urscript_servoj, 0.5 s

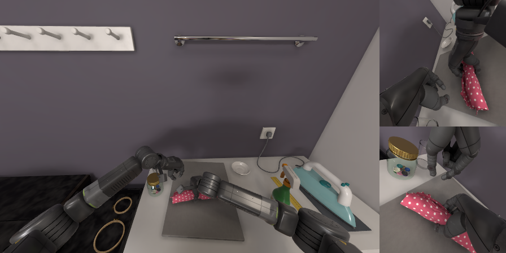R joints 58 22 -73 97 30 -72 59, 504 -2 244, 0 6 -100, 97 24 1, 28, tips 17 25 125, 21 66 126, 4 72 127, -13 63 122, -28 67 110. L joints 56 33 -52 94 61 -63 -9, 544 85 317, 14 -3 -99, -58 81 -11, 5, tips 15 -32 124, 16 -62 126, 6 -44 74, -10 -40 66, -21 -39 59. Torso joints 326. Base. Camera 95 5 821, 89 4 -45, 4 -100 0
servoj([1.0133, 0.3853, -1.2778, 1.6954, 0.5239, -1.2637, 1.0289]) # right
rq_move(179) # right
set_thumb([0.017, 0.025, 0.125]) # right
set_index([0.021, 0.066, 0.126]) # right
set_middle([0.004, 0.072, 0.127]) # right
set_ring([-0.013, 0.063, 0.122]) # right
set_little([-0.028, 0.067, 0.110]) # right
servoj([0.9715, 0.5680, -0.9086, 1.6414, 1.0688, -1.1050, -0.1624]) # left
rq_move(241) # left
set_thumb([0.015, -0.032, 0.124]) # left
set_index([0.016, -0.062, 0.126]) # left
set_middle([0.006, -0.044, 0.074]) # left
set_ring([-0.010, -0.040, 0.066]) # left
set_little([-0.021, -0.039, 0.059]) # left
set_torso([0.326])
set_base([0.000, 0.000, 0.0000])

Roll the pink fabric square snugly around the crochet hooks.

servoj([1.0209, 0.3871, -1.2713, 1.7056, 0.5325, -1.2771, 1.0272]) # right
rq_move(218) # right
set_thumb([0.018, 0.030, 0.124]) # right
set_index([0.021, 0.064, 0.125]) # right
set_ring([-0.013, 0.061, 0.122]) # right
servoj([0.9704, 0.5680, -0.9083, 1.6421, 1.0678, -1.1032, -0.1615]) # left
rq_move(240) # left
set_thumb([0.015, -0.032, 0.125]) # left
set_index([0.015, -0.062, 0.125]) # left
set_little([-0.021, -0.039, 0.060]) # left
